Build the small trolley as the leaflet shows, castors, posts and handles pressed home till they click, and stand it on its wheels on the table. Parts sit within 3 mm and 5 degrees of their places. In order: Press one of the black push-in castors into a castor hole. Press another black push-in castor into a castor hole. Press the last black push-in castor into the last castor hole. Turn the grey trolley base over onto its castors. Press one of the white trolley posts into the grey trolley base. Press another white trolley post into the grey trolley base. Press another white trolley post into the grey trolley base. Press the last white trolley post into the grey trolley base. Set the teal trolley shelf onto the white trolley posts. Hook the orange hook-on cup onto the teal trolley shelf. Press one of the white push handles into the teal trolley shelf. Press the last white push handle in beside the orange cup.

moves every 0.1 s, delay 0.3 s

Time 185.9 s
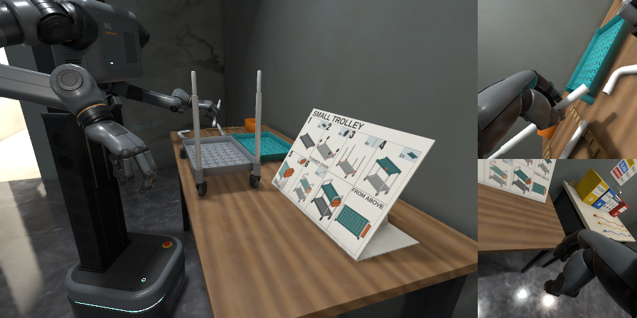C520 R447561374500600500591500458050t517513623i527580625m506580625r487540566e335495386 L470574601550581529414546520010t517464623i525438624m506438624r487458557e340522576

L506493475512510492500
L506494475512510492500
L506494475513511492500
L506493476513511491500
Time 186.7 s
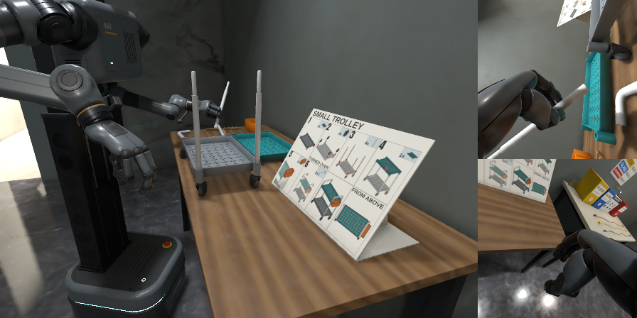C520 R447561374500600500591500458050t517513623i527580625m506580625r487540566e335495386 L476566580577552536439548562010t517464623i525438624m506438624r487458557e341526565

L506493477513510492500
L507493477513510492500
L507493476513511492500
L507493477513511492500
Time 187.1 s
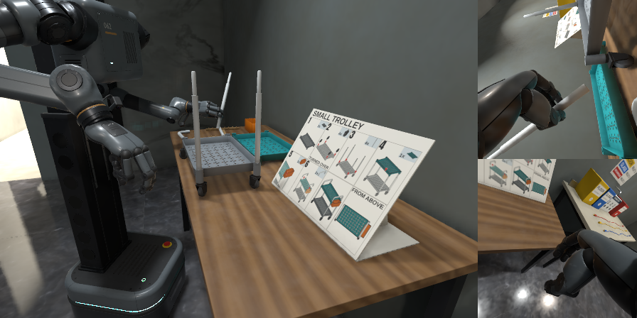C520 R447561374500600500591500458050t517513623i527580625m506580625r487540566e335495386 L479563569588535532455541579010t517464623i525438624m506438624r487458557e343528564

L507493477512510492500
L507493477512510492500e509504516
L507493477513511492500
L507493477513511492500
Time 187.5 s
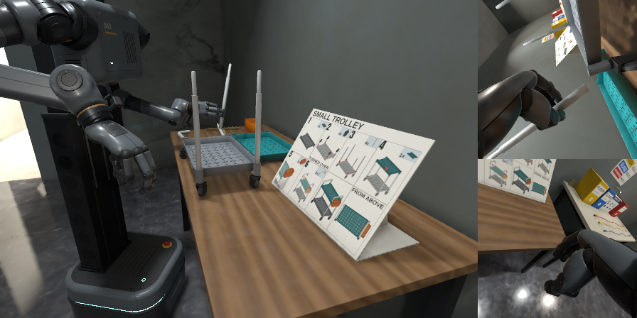C520 R447561374500600500591500458050t517513623i527580625m506580625r487540566e335495386 L483559559596517523473528592010t517464623i525438624m506438624r487458557e346530566

L508493477513510492500
L507495478512510493500
L505506485508507495500
L502516494
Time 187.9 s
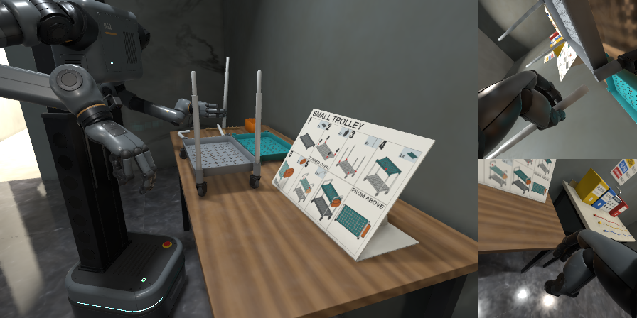C520 R447561374500600500591500458050t517513623i527580625m506580625r487540566e335495386 L486555548599502510489512599010t517464623i525438624m506438624r487458557e350532572

L500513498501501499500
hold
hold
hold
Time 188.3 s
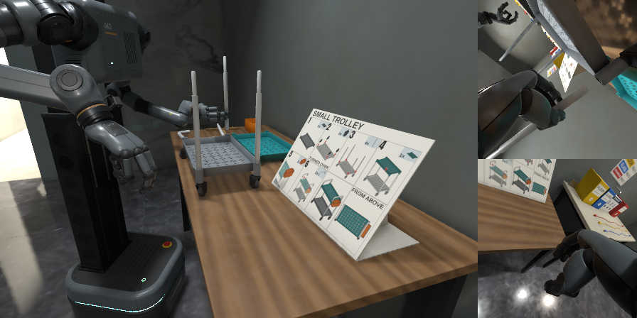C520 R447561374500600500591500458050t517513623i527580625m506580625r487540566e335495386 L488557541600494501499500600010t517464623i525438624m506438624r487458557e355535574

L501504503499500502500
L502508505499500503500
L501509504
L500507502
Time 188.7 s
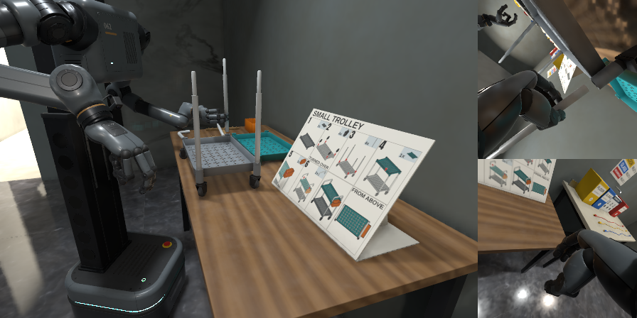C520 R447561374500600500591500458050t517513623i527580625m506580625r487540566e335495386 L488558541600494500500499600010t517464623i525438624m506438624r487458557e355535574

L500506500
L500505500
L500503500
hold
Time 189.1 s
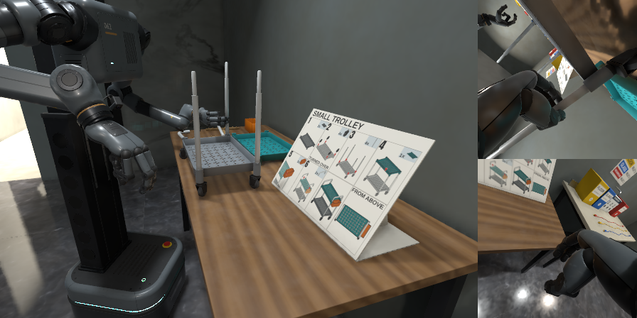C520 R447561374500600500591500458050t517513623i527580625m506580625r487540566e335495386 L488562542600496500500500600010t517464623i525438624m506438624r487458557e356536574

hold
L500505500
L500509500
L500511500
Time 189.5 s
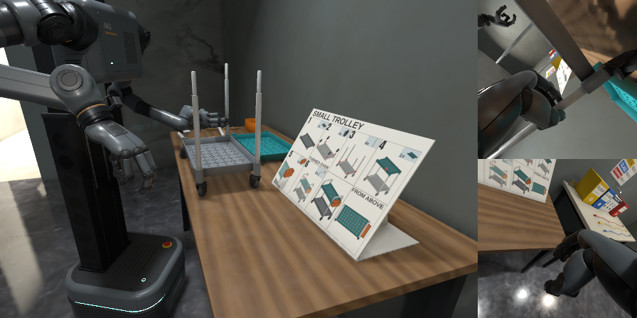C520 R447561374500600500591500458050t517513623i527580625m506580625r487540566e335495386 L488563542600496500500500600010t517464623i525438624m506438624r487458557e356536574

L500511500
L500508500
L499507500
L499508501t507468484i498519493r500499500
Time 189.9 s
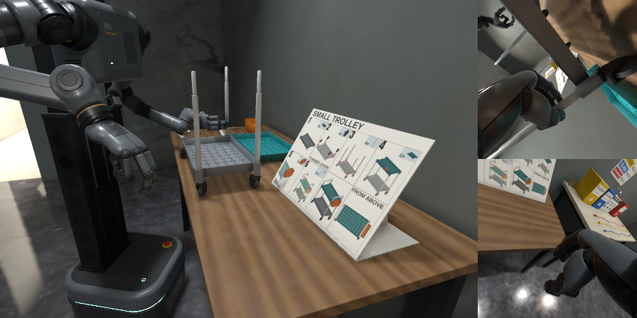C520 R447561374500600500591500458050t517513623i527580625m506580625r487540566e335495386 L488567542600496500500500600010t517464623i525438624m506438624r487458557e357537572

L500510501e502500503
L500512502e502500506
L499513502e502500505
L499513501t506467483i499518493e501500502
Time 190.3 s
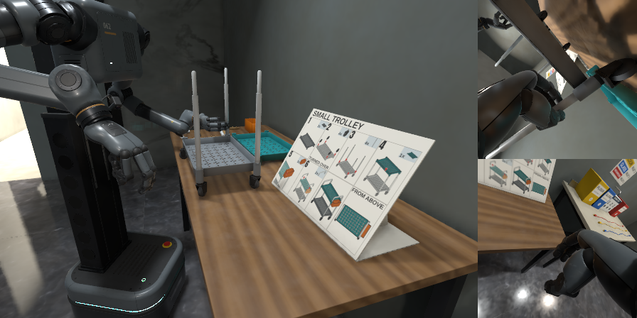C520 R446561374500600500591500458050t517513623i527580625m506580625r487540566e335495386 L488568542600494500500500600010t516464623i525438624m506437624r486458557e358537571

hold
hold
hold
L499507501
